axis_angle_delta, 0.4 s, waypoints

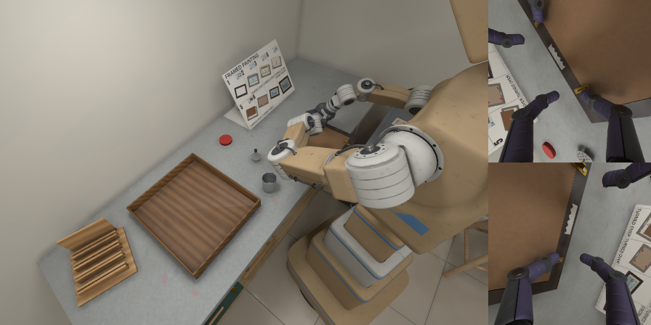R 530 -105 46, 45 28 -85, 72 44 53, 32, tips 0 -25 145, 0 24 147. L 490 24 47, 51 -17 -85, -80 27 -53, 33, tips 0 25 146, 0 -24 146. Base. Camera -63 590 872, 55 -29 -78, -54 -84 -7

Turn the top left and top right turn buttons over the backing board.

right position: 0.0 0.0 0.0; gripper: 3.3; thumb: 0.0 -0.1 0.1; index: 0.0 0.0 0.0
left position: 0.1 -0.2 0.0; gripper: 3.2; thumb: 0.0 0.0 0.1
base: 0.0 0.0 0.0
